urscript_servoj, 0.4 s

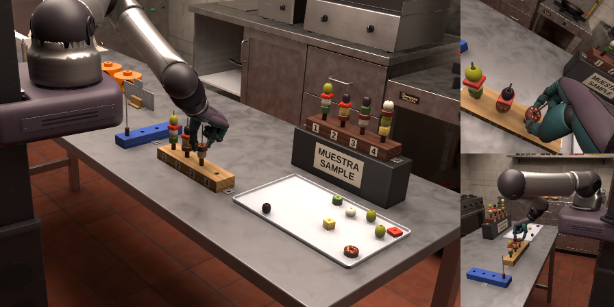R joints -51 89 -59 135 149 84 -99, 400 20 88, -2 21 -98, 99 11 0, 14, tips 17 27 124, 15 66 126, 7 45 63, -10 43 56, -22 42 51. Torso joints 857. Base. Camera -319 -1090 657, 54 74 -41, 82 -57 5
servoj([-0.8956, 1.5540, -1.0326, 2.3547, 2.5954, 1.4690, -1.7259])
rq_move(219)
set_thumb([0.017, 0.027, 0.124])
set_index([0.015, 0.066, 0.126])
set_middle([0.007, 0.045, 0.063])
set_ring([-0.010, 0.043, 0.056])
set_little([-0.022, 0.042, 0.051])
set_torso([0.857])
set_base([0.000, 0.000, 0.0000])

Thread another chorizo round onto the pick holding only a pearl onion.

servoj([-0.8579, 1.5546, -1.0673, 2.3517, 2.5571, 1.5006, -1.7316])
rq_move(209)
set_thumb([0.017, 0.023, 0.124])
set_index([0.016, 0.069, 0.126])
set_ring([-0.011, 0.042, 0.056])
